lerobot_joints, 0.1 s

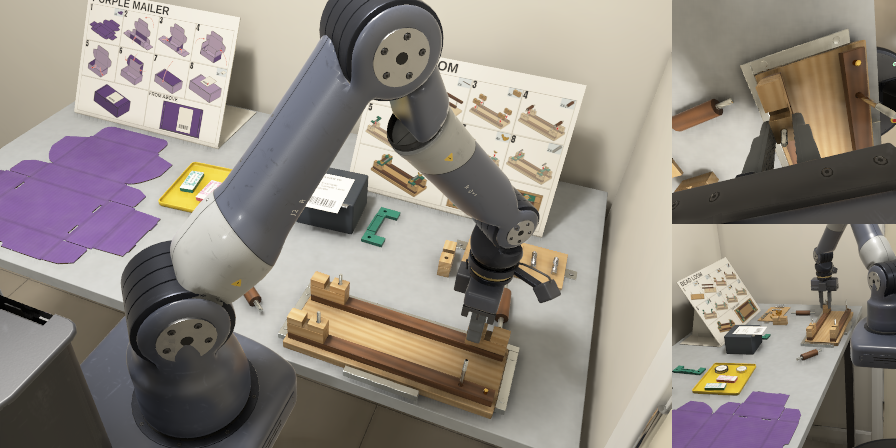R joints 47 44 94 0 42 44, 356 -315 62, 0 0 -100, -100 1 0, 22. Torso joints 539. Base. Camera -317 -341 789, 72 28 -64, 38 -92 2
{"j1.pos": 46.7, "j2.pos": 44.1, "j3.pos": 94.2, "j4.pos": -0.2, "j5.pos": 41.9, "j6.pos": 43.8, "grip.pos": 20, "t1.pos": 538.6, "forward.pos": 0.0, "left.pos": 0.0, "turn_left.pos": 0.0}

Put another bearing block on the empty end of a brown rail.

{"j1.pos": 46.6, "j2.pos": 44.1, "j3.pos": 94.3, "j4.pos": -0.2, "j5.pos": 41.8, "j6.pos": 43.9, "grip.pos": 34, "t1.pos": 538.5, "forward.pos": 0.1, "left.pos": 0.0, "turn_left.pos": 0.0}
